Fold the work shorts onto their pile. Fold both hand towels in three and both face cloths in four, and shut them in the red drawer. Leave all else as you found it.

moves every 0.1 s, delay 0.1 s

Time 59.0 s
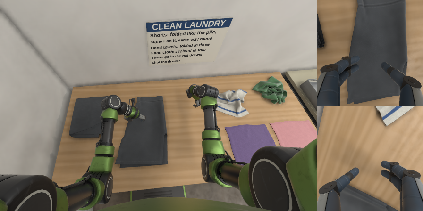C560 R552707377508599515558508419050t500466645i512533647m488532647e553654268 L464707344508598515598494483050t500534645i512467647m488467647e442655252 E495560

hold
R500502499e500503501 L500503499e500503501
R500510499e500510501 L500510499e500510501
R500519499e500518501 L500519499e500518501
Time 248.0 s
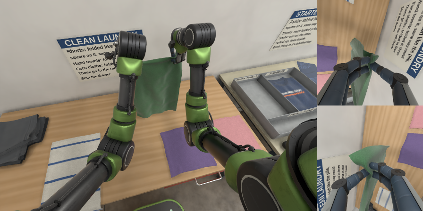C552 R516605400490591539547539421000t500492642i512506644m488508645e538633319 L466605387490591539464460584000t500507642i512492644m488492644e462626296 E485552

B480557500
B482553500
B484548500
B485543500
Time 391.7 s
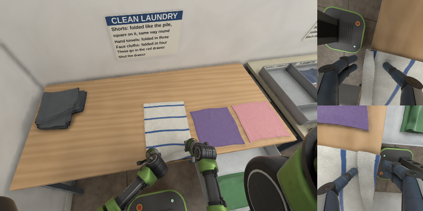C555 R543723318500600501534501406058t500462645i512537646m488537646e551651217 L491723305500600501470499595058t500538646i512463647m488463647e435657228 E490555

B499500500
hold
B498500500
hold
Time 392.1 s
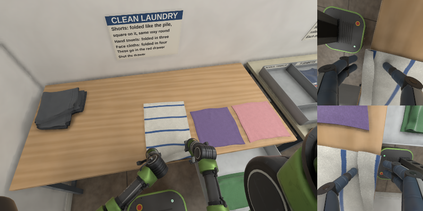C555 R543723318500600500534500406058t500462645i512537646m488537646e551651216 L491723305500600500470500595058t500538646i512463647m488463647e436657227 E490555

B497500500
hold
B497500500
B497500500
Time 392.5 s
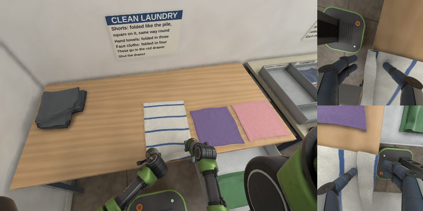C555 R543723318500600500534500406058t500462645i512537646m488537646e551651217 L491723305500600500470500595058t500538646i512463647m488463647e435657228 E490555

B496500500
B496500500
B496500500
B496500500
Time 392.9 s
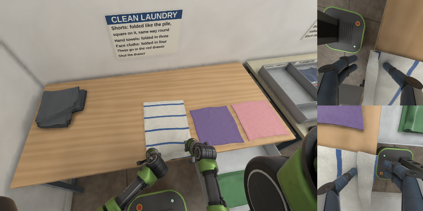C555 R543723318500600500534500406058t500462645i512537646m488537646e551651217 L491723305500600500470500595058t500538646i512463647m488463647e435657228 E490555

B495500500
B495500500
B495500500
B495500500
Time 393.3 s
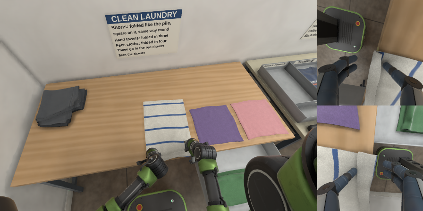C555 R543723318500600500534500406058t500462645i512537646m488537646e551651216 L491723305500600500470500595058t500538646i512463647m488463647e435657227 E490555

B495500500
B495500500
B495500500
B494500500
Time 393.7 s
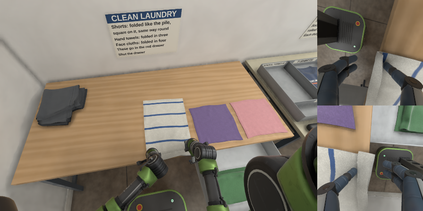C555 R543723318500600500534500406058t500462645i512537646m488537646e551651216 L491723305500600500470500595058t500538646i512463647m488463647e435657227 E490555

B494500500
B495500500
B495500500
B494500500
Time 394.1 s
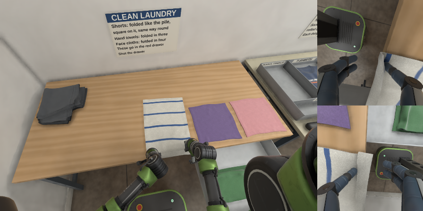C555 R543723318500600500534500406058t500462645i512537646m488537646e551651217 L491723305500600500470500595058t500538646i512463647m488463647e435657228 E490555

B494500500
B495500499
B495500499
B495500500
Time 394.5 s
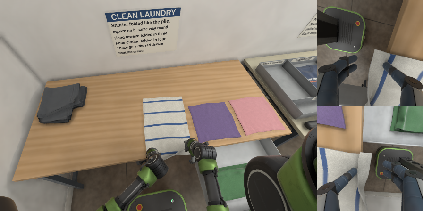C555 R543723318500600500534500406058t500462645i512537646m488537646e551651217 L491723305500600500470500595058t500538646i512463647m488463647e435657228 E490555

B495500501
B496500500
B496500500
B496500500
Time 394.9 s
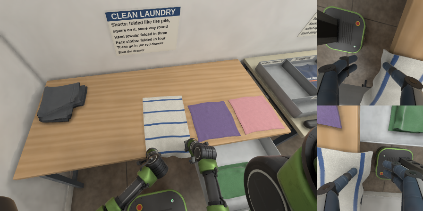C555 R543723318500600500534500406058t500462645i512537646m488537646e551651217 L491723305500600500470500595058t500538646i512463647m488463647e435657228 E490555

B496500500
B496500500
B496500500
B497500500
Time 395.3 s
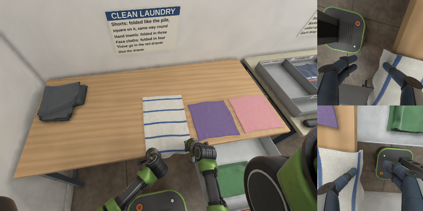C555 R543723318500600500534500406058t500462645i512537646m488537646e551651216 L491723305500600500470500595058t500538646i512463647m488463647e435657227 E490555

B497500500
hold
B498500500
hold
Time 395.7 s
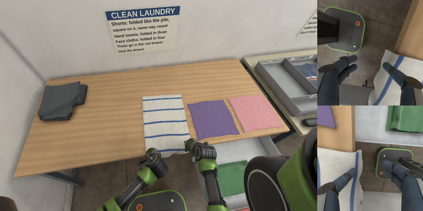C555 R543723318500600500534500406058t500462645i512537646m488537646e551651217 L491723305500600500470500595058t500538646i512463647m488463647e435657228 E490555

B498500500
hold
hold
hold
